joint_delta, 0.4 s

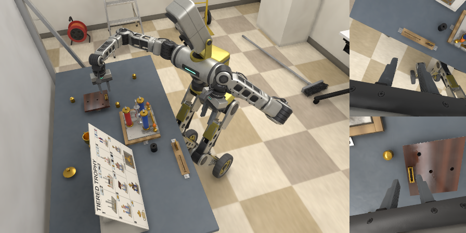R joints 106 73 -100 100 -84 94 -39, 417 -390 107, 0 0 -100, 91 -42 0, 34. L joints 120 72 -73 120 -67 109 37, 334 287 293, 28 -9 -95, -29 -96 0, 42. Torso joints 274. Base. Camera 943 733 1106, -47 -49 -73, -69 72 -4

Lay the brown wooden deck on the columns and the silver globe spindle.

R471507489488479465529500 B500500500
